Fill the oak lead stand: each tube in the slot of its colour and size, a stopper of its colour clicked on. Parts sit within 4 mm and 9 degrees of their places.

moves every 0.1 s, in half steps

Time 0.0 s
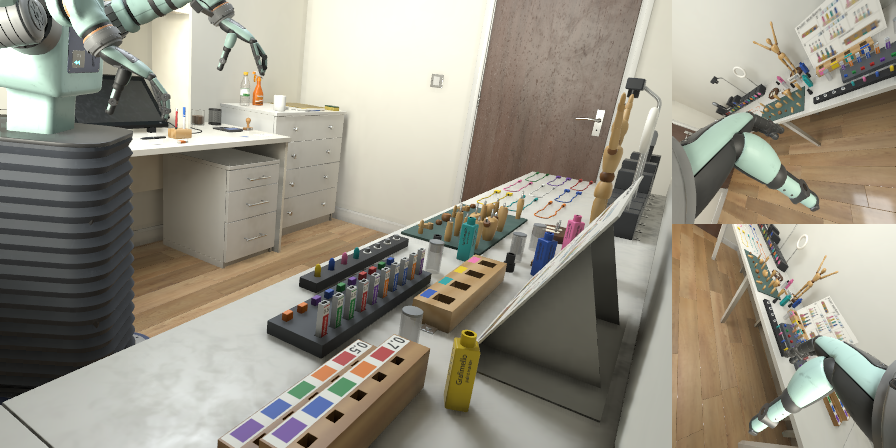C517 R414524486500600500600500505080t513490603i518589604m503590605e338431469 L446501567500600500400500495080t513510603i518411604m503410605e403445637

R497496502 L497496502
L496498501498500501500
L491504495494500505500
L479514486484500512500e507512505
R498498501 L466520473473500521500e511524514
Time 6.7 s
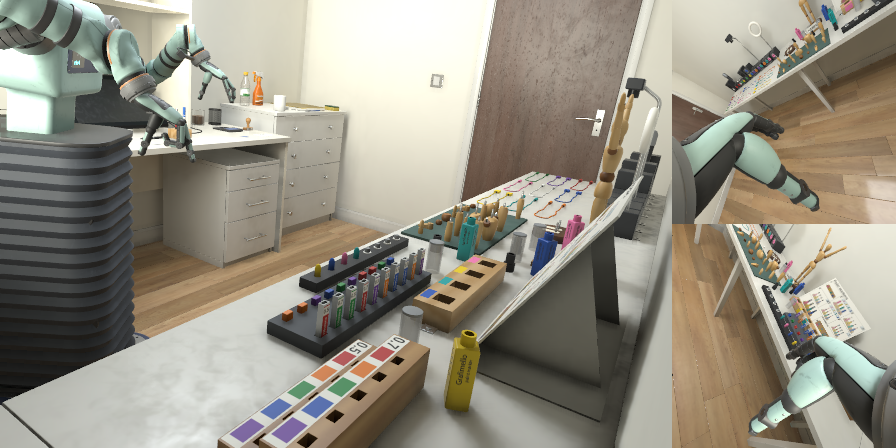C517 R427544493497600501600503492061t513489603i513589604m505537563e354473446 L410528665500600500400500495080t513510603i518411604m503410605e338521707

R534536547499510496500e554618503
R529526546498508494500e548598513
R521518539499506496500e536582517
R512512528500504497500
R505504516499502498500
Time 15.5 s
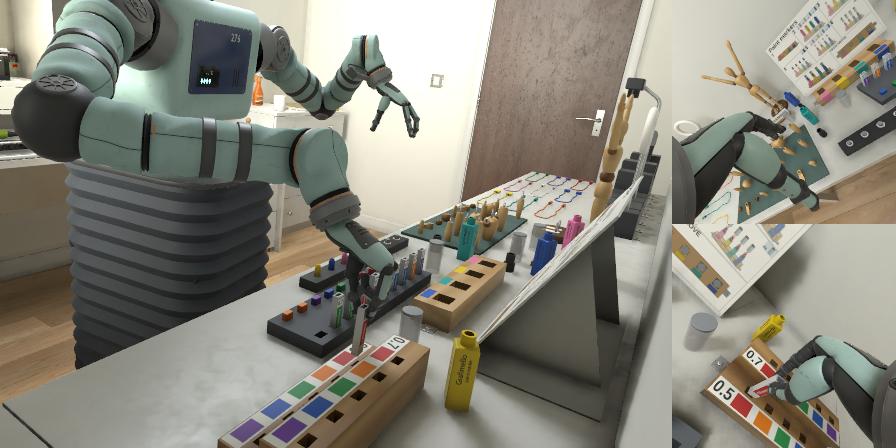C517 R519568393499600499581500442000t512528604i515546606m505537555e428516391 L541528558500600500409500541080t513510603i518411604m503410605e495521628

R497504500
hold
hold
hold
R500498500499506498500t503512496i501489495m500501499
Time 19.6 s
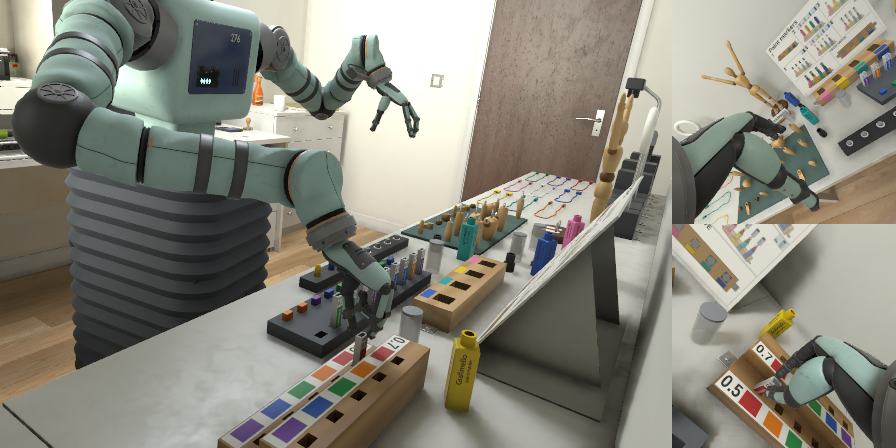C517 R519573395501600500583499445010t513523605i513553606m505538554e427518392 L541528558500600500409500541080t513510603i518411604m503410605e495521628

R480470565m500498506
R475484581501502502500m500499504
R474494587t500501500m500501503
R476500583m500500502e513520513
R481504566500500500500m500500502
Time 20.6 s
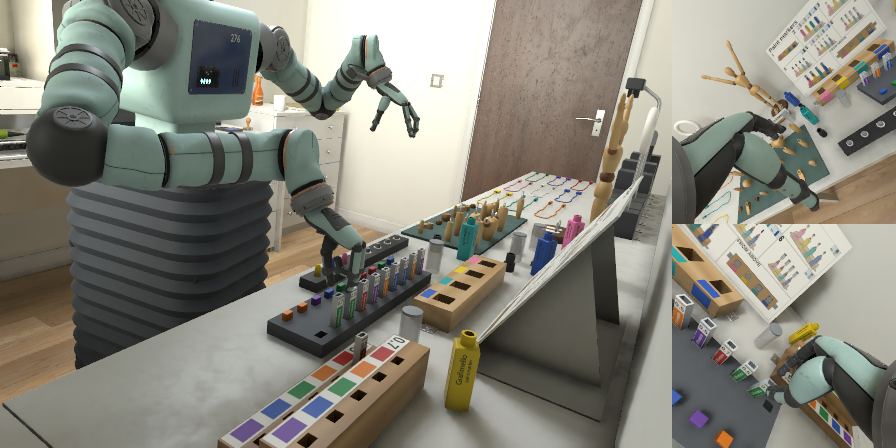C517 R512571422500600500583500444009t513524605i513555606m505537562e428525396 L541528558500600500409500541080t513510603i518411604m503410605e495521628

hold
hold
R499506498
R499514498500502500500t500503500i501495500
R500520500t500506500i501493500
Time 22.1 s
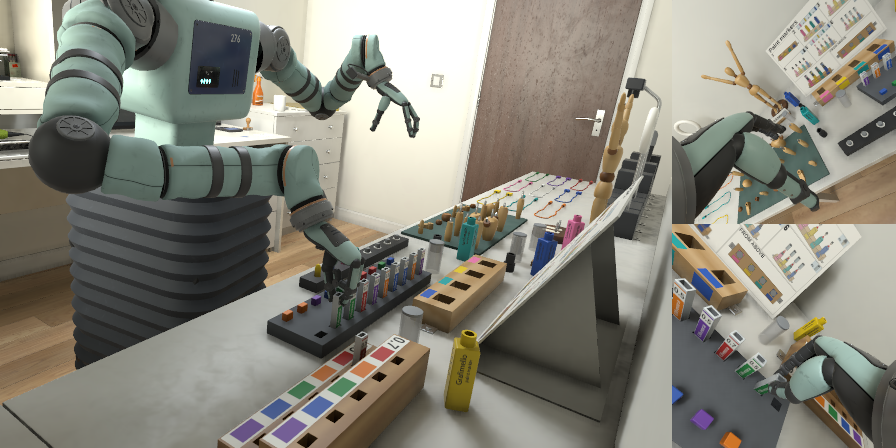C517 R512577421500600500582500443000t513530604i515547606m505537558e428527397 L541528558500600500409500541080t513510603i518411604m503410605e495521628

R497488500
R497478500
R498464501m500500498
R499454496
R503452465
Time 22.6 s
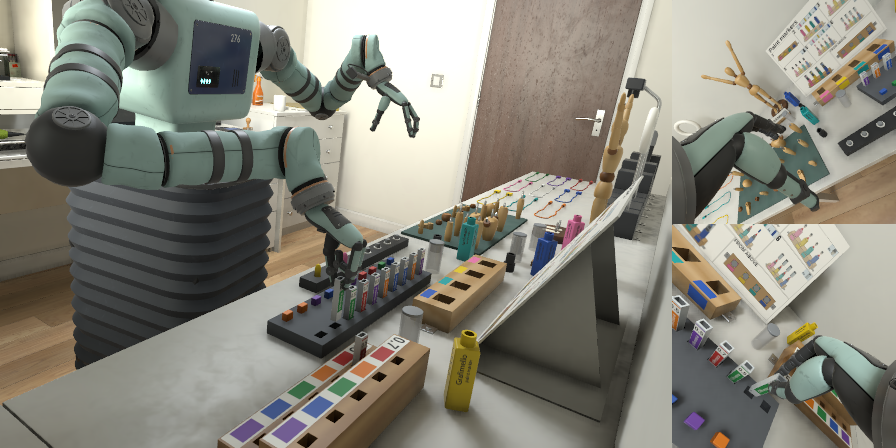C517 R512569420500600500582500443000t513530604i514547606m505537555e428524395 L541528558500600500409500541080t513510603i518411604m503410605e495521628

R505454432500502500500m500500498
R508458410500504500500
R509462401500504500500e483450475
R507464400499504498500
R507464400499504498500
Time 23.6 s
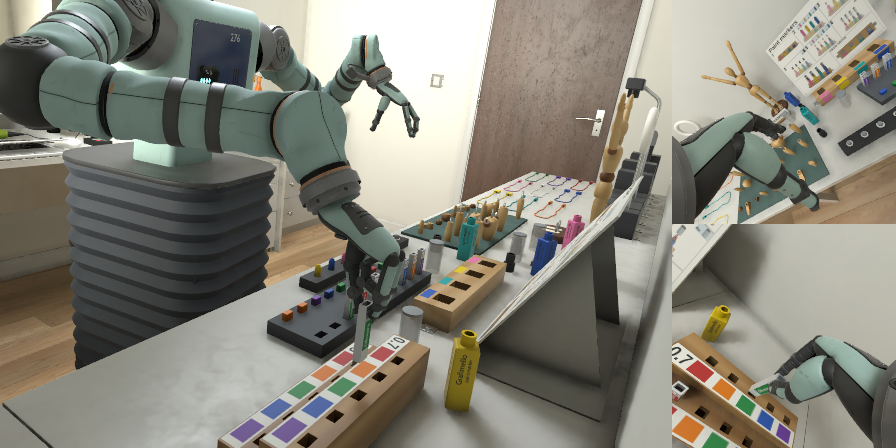C517 R517556368500600500578499438000t513530604i514547606m505537553e424507387 L541528558500600500409500541080t513510603i518411604m503410605e495521628

R502540470
R500532490
R499518498
R497506502499500498500t503511496m500501499
hold
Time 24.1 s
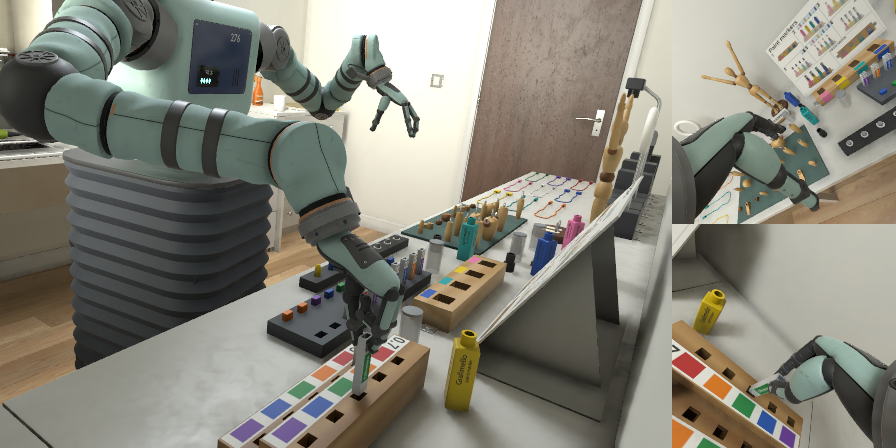C517 R517562366501600499578499437000t513530604i514547606m505538553e425510389 L541528558500600500409500541080t513510603i518411604m503410605e495521628

R498496501
hold
hold
R498498501500498500500
R499500498500496500500
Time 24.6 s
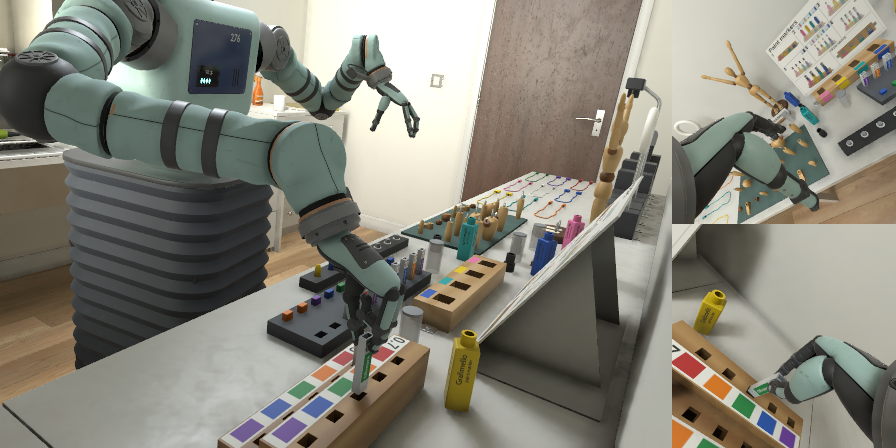C517 R517563366501600499579499438000t514530604i514547606m505538552e425510389 L541528558500600500409500541080t513510603i518411604m503410605e495521628

R499500498500496500500
R498500501
R498502501
R498504501
R498504501
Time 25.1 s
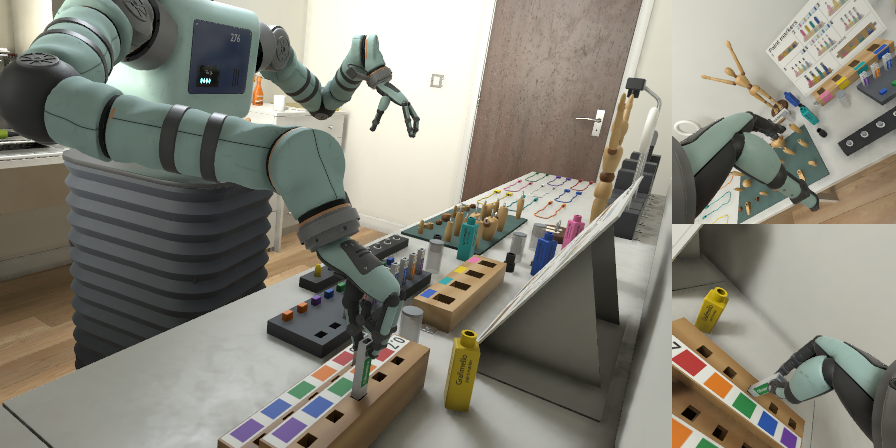C517 R518564366501600499579499439000t514530604i514547606m505538552e425511389 L541528558500600500409500541080t513510603i518411604m503410605e495521628

R498504501
R498502501
hold
hold
R497506502499496498500
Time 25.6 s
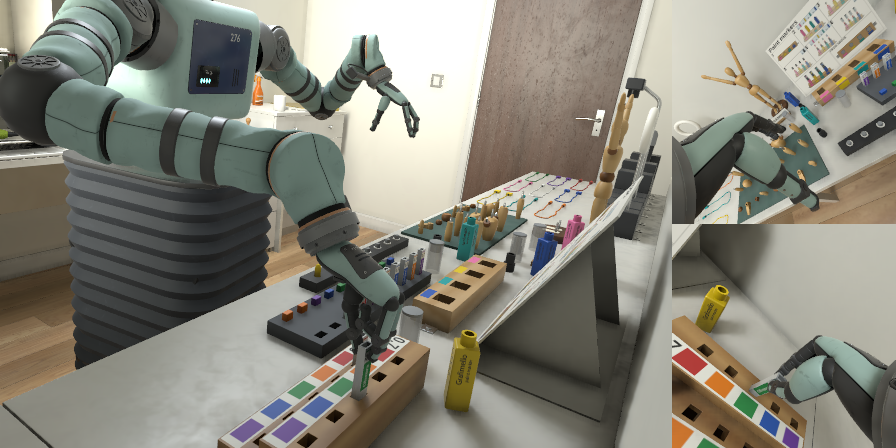C517 R518565366501600499580499440000t514530604i514547606m505538552e425511389 L541528558500600500409500541080t513510603i518411604m503410605e495521628

R497514502498492497500
R497516502498492497500
R497516502499492498500t501508498i501491497
R498510501t500503499i500497499
R498504501t500499500i500501500
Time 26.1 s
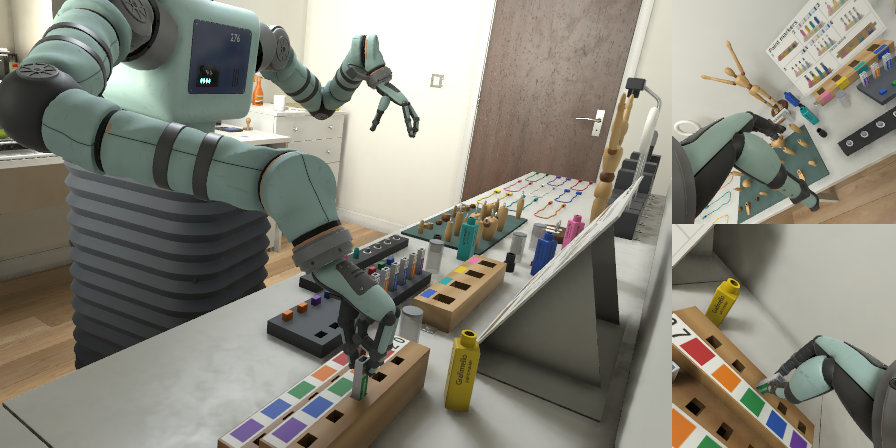C517 R517570366502600498583497445001t514529604i514548606m505538552e424513390 L541528558500600500409500541080t513510603i518411604m503410605e495521628

Rt500499500i500501500
R498494501t500498500i500502500
R497484500t500498500i500502500
R497472502t500495500i499507500m500500501
R498458520i499505500m500500502
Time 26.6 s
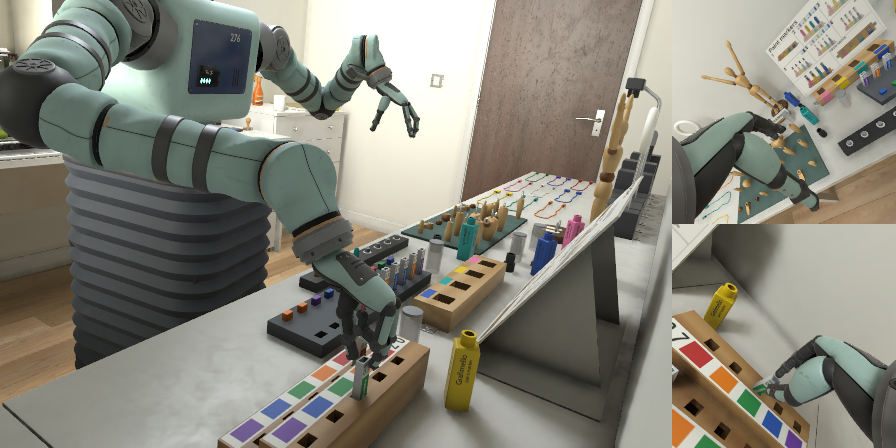C517 R517566367502600498583497445008t514525605i513553606m505538553e424512389 L541528558500600500409500541080t513510603i518411604m503410605e495521628

R499452541t499498500i499503499m500499506
R499466567m500497505
R497488589501500502500m500499506
R496504598m500501503
R499510598501500502500m500501503
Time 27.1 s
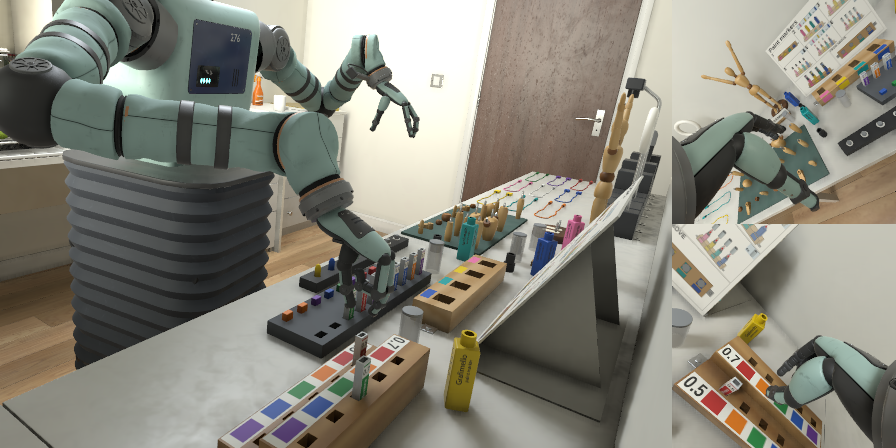C517 R517562388502600498583497444009t513524605i513555605m505537560e423512389 L541528558500600500409500541080t513510603i518411604m503410605e495521628

R497512597
R497514597501500502500m500500502
R499516598e529528518
R499514598503502500500
R497514597
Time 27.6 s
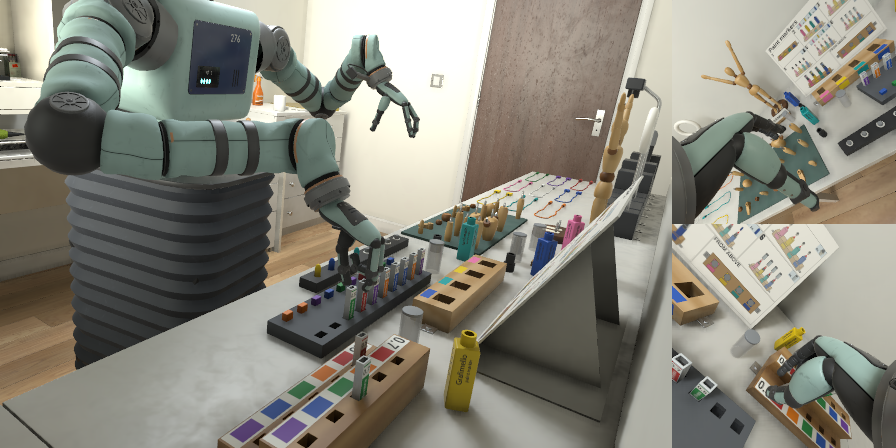C517 R517566415501600499582499443009t513524605i513555605m505537562e429521394 L541528558500600500409500541080t513510603i518411604m503410605e495521628

R498514591501500502500
R497516574
R498516552
R497514528
R496510508
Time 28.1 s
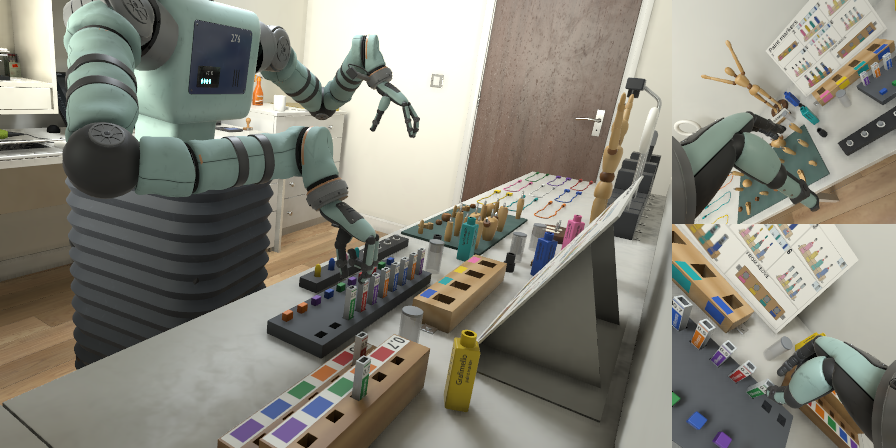C517 R517571429500600499583499444009t513524605i513555605m505537562e435529400 L541528558500600500409500541080t513510603i518411604m503410605e495521628

R497504500
R499500498
hold
hold
R499504498501500502500
R498514497t500503500i500498500
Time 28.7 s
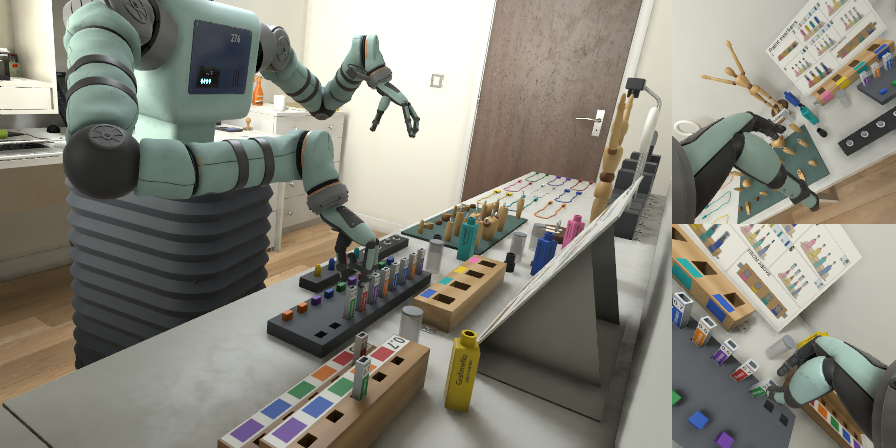C517 R517573429500600500583500444009t513524605i513555605m505537562e435529401 L541528558500600500409500541080t513510603i518411604m503410605e495521628

R496518498t500505500i500496500
R497518500502500499500t500505500
R497514500t500505500i501496500
R498508501t500505500i501496500
Rt500505500i501496500
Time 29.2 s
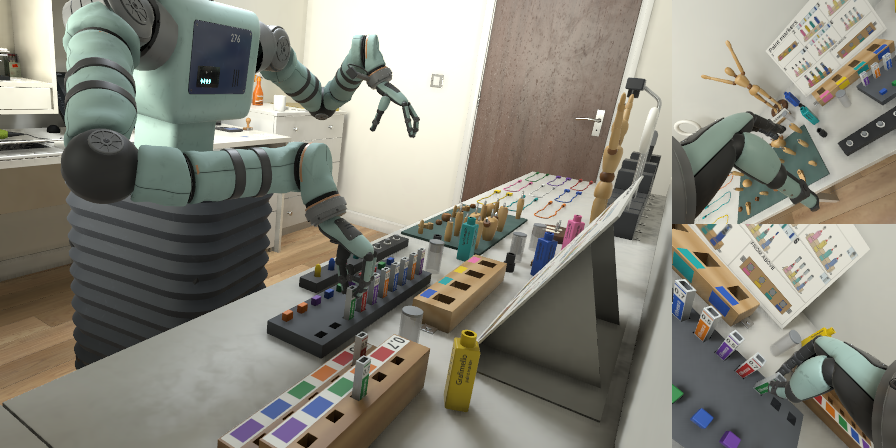C517 R517577429500600501583500444001t513530605i514550606m505537562e434531402 L541528558500600500409500541080t513510603i518411604m503410605e495521628

Rt500502499i500498499
Rt501506497i501494497m500500498
Rt501510496i501490496m500500497
hold
Rm500500497
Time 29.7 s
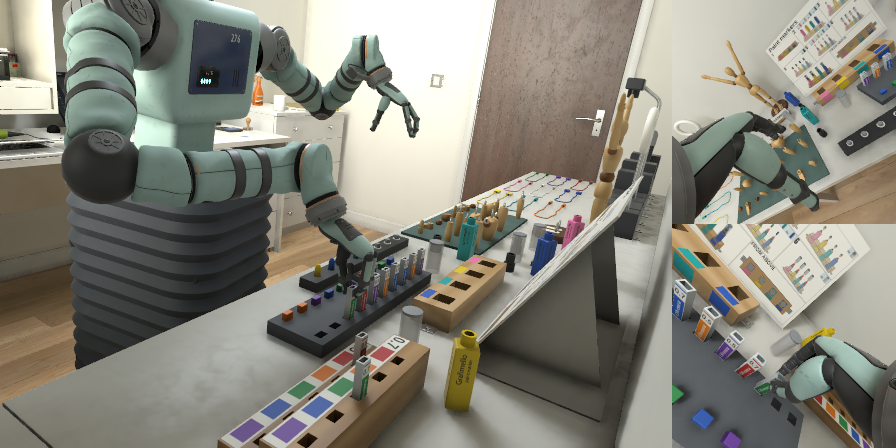C517 R517577429500600501583500444000t513531604i513549605m506537560e434531402 L541528558500600500409500541080t513510603i518411604m503410605e495521628

R497496500
R497488500m500500497
R497478500
R499466498
R498458494m500500498
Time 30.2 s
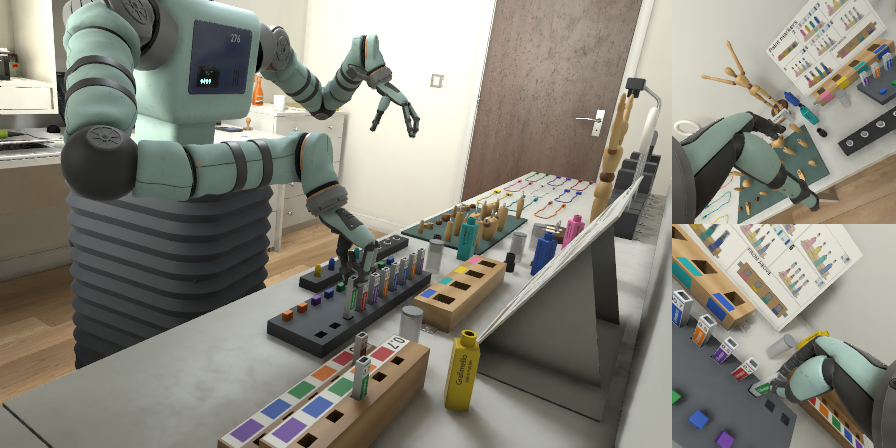C517 R517572429500600501583500444000t513531604i513549605m506537556e434530401 L541528558500600500409500541080t513510603i518411604m503410605e495521628

R491462466e489470476
R484474434499502498500e468462466
R480486414m500500498e457462465
R480494406499500498500
R480496406498500497500
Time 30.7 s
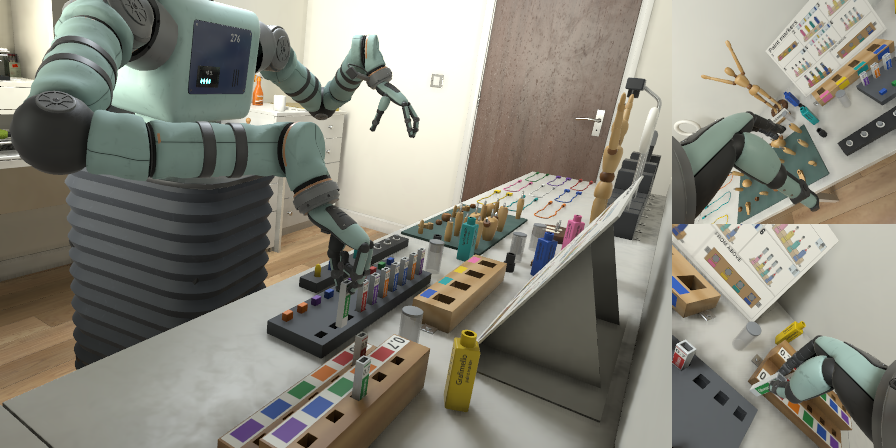C517 R513567409501600500582499443000t513531604i513549605m506537554e426521393 L541528558500600500409500541080t513510603i518411604m503410605e495521628

R480496406498502497500
R480496406
R480496406496502498500
R479498409
R480500414498502497500
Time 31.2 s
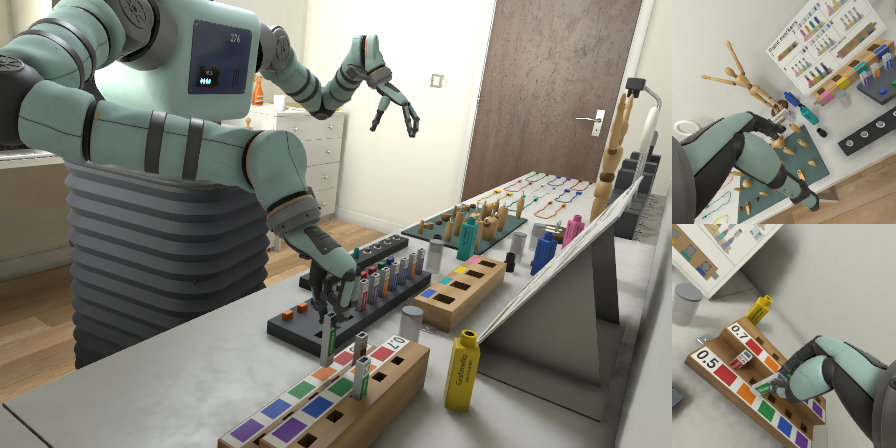C517 R508568383503600497581496442000t513531604i513549605m506537553e415512388 L541528558500600500409500541080t513510603i518411604m503410605e495521628

R484502428
R487506449
R492508473
R498508494
hold
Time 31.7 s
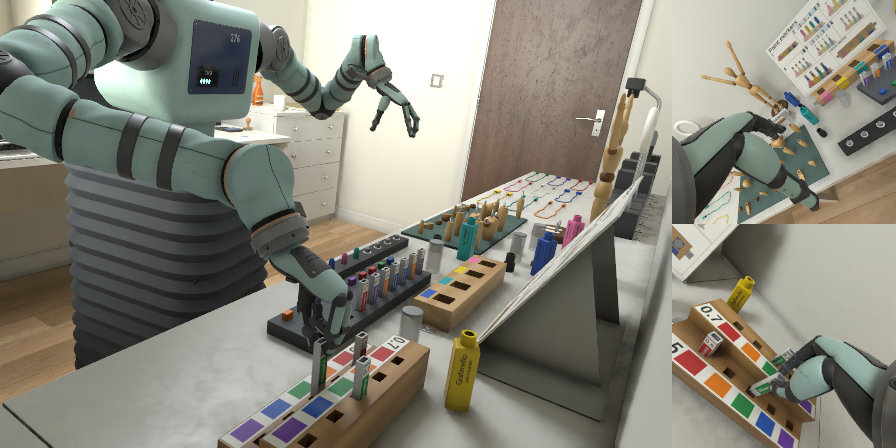C517 R506570374504600497581495442000t513531604i513549605m506537553e412511388 L541528558500600500409500541080t513510603i518411604m503410605e495521628

hold
hold
R497500502
R495502504
R497502502
R498504501
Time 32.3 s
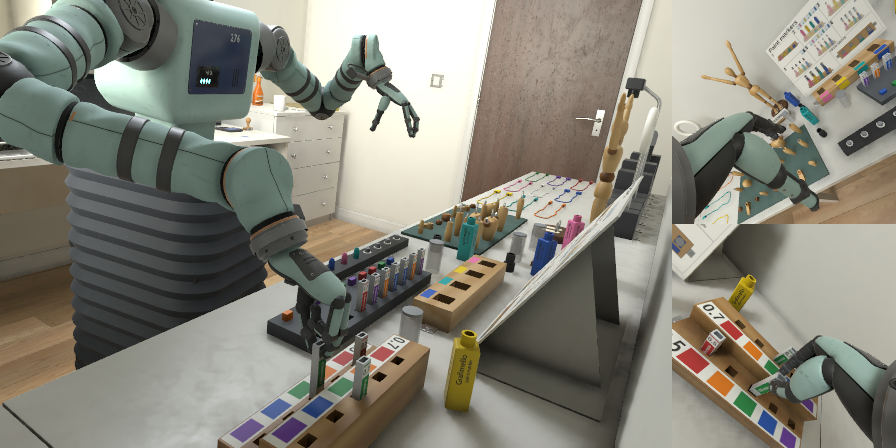C517 R505571374504600497581495442000t513531604i513549605m506537553e412511388 L541528558500600500409500541080t513510603i518411604m503410605e495521628

R498506501
R498506501
hold
hold
hold
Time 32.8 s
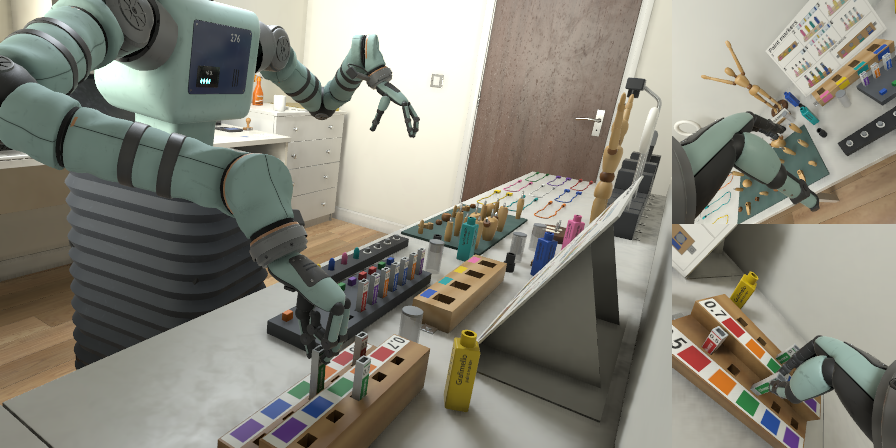C517 R505572374504600497581495442000t513531604i513549605m506537553e412512388 L541528558500600500409500541080t513510603i518411604m503410605e495521628

R500506500501500502500
R500514500504500502500
R502516499505502503500
R500516497505502503500t501507498i501494498m500501499
R500510500t500502499i500498499m500500499
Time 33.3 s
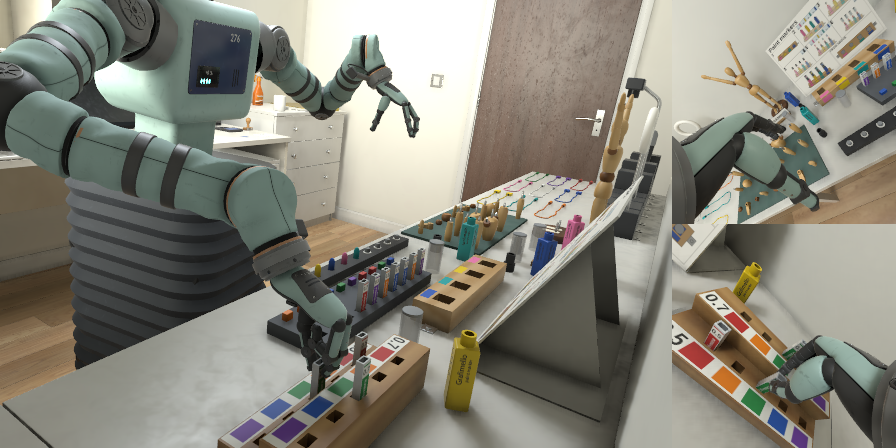C517 R506577374501600501580499441000t513531604i513549605m506538553e414514389 L541528558500600500409500541080t513510603i518411604m503410605e495521628

R498504501t500499500i500501500m500499500
Ri500501500m500499501
R498494501t500498500i500501500
R498484501t500497500i500502500
R498472504t500497500i500503500
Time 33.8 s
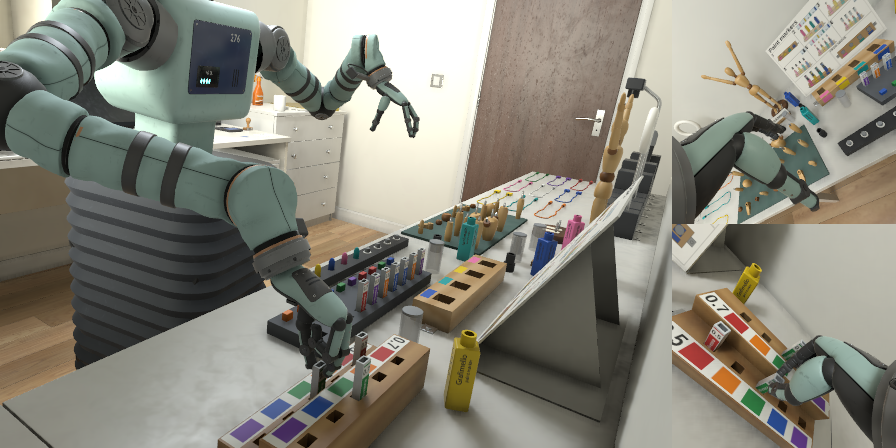C517 R506575374501600501581499441004t513528604i513552605m506537554e414514389 L541528558500600500409500541080t513510603i518411604m503410605e495521628

R502458519t500496500i500502500m500500502e501476492
R509448537500498500500
R515458564i499501500m500500505
R520476586
R523490597
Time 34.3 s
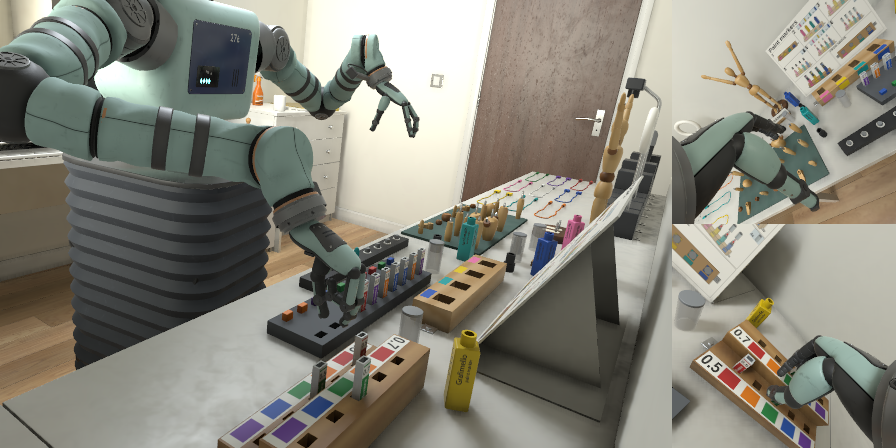C517 R510566390501600500581499441008t512525604i513554605m506536558e417511388 L541528558500600500409500541080t513510603i518411604m503410605e495521628

R523498599501498502500m499500502
R523502597
R523504597498498501500m500500502
R523502599m500500502
R523502599500498500500
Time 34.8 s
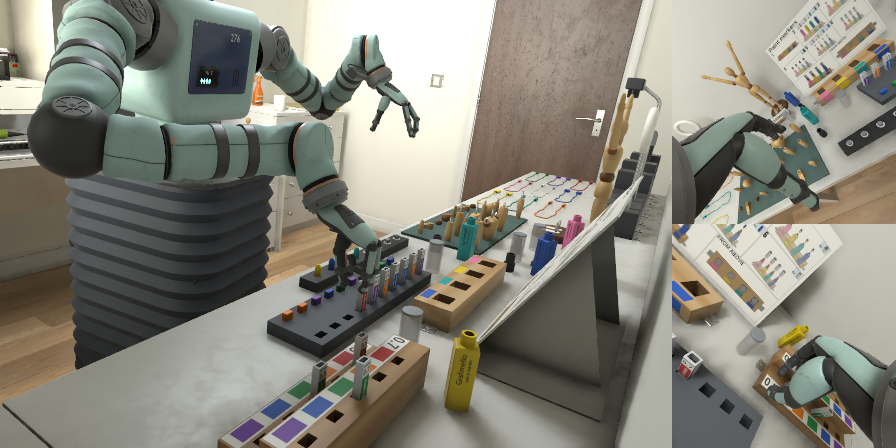C517 R517568417500600500582500443008t512525604i513554605m505536561e429522394 L541528558500600500409500541080t513510603i518411604m503410605e495521628

R523504597m500500502e557532537
R522504592500498500500
R517506576
R511510555
R504510528
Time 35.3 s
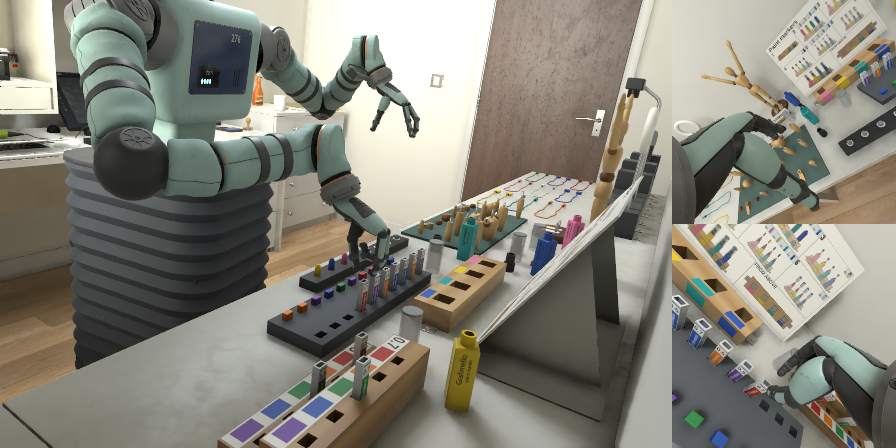C517 R522570437500600500582500443008t512525604i513554605m505536562e442530404 L541528558500600500409500541080t513510603i518411604m503410605e495520628

R501508507
R499504498
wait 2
R497498500
hold
R496506498
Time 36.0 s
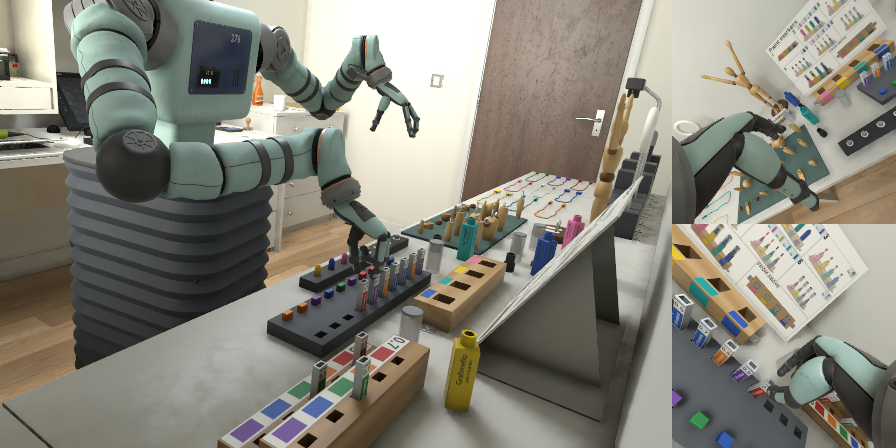C517 R522572437500600500582500443008t512525604i513554605m505536562e443531405 L541528558500600500409500541080t513510603i518411604m503410605e495521628

R498514497500498500500t500502500i500498500
R498518497t500504500i500496500
R496520498
R497514500t500504500i500496500
R498506501t500503500i500496500
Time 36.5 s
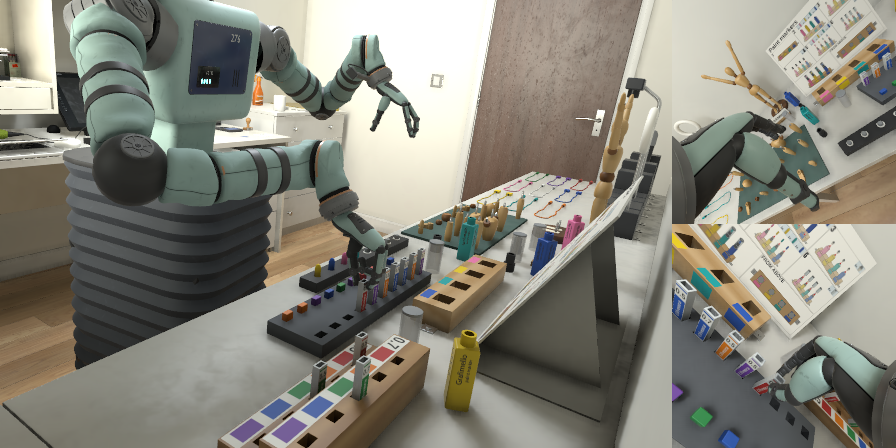C517 R522577437500600500583500444002t513528604i513551605m505536562e441532406 L541528558500600500409500541080t513510603i518411604m503410605e495521628

Rt500503500i500496500
Rt500501500i500499500
Rt501504498i501495498m500500499
Rt501509497i501491497m500500497
Rt501510496i502490496
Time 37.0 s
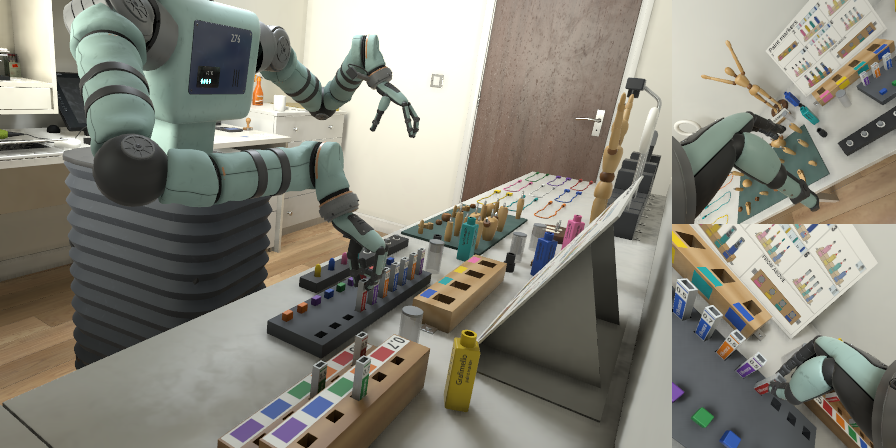C517 R522577437500600500583500444000t513530604i513548605m505536561e441532406 L541528558500600500409500541080t513510603i518411604m503410605e495521628

Rt501510497m500500497
Rm500500497
R497488500
R497478500m500500497
R499466498
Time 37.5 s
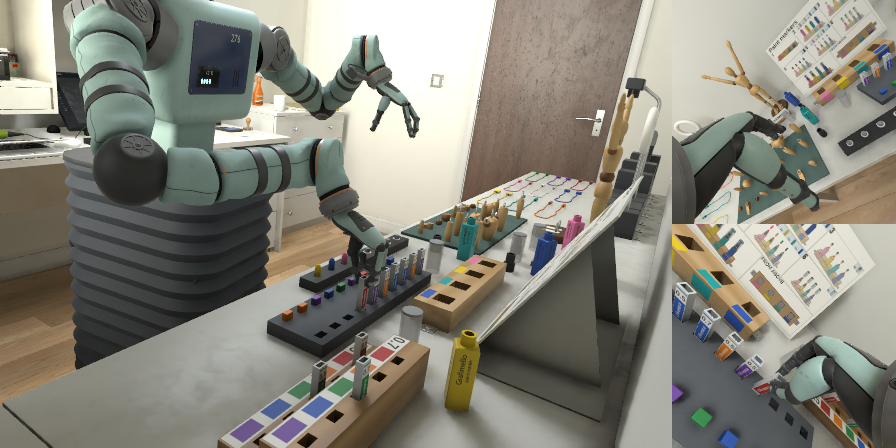C517 R522575437500600500583500444000t513530604i514548605m505536557e442532406 L541528558500600500409500541080t513510603i518411604m503410605e495521628

R499454493e508478488
R503450465m500500498
R509450434
R512462409499502498500
R514476395m500501498
